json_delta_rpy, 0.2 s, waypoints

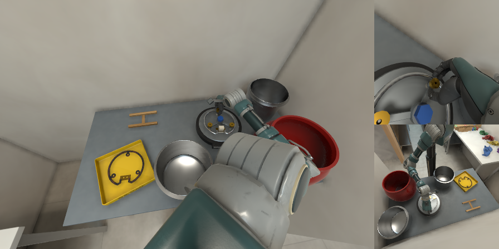R 313 -576 102, -1 0 -100, 72 -70 -1, 34, tips 15 22 124, 24 72 125, 6 71 125, -10 40 62, -22 39 55. Base. Head -48 56. Camera 97 -58 734, 37 -41 -83, -74 -67 0

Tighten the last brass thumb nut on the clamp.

{"arm": {"position": {"x": 0.2, "y": -1.3, "z": 1.7}, "rotation": {"roll": -0.1, "pitch": -0.7, "yaw": 24.0}, "thumb": {"thumb_x": -0.5, "thumb_y": -0.3, "thumb_z": 0.0}, "index": {"index_x": 0.4, "index_y": 0.7, "index_z": 0.5}, "middle": {"middle_x": 0.0, "middle_y": 0.6, "middle_z": 0.0}, "ring": {"ring_x": 0.0, "ring_y": -0.6, "ring_z": 2.7}, "little": {"little_x": 0.2, "little_y": 0.2, "little_z": 1.6}}, "base": {"forward": 0.1, "left": 0.0, "turn_left": 0.0}, "head": {"pan": 0.1, "tilt": 0.0}}
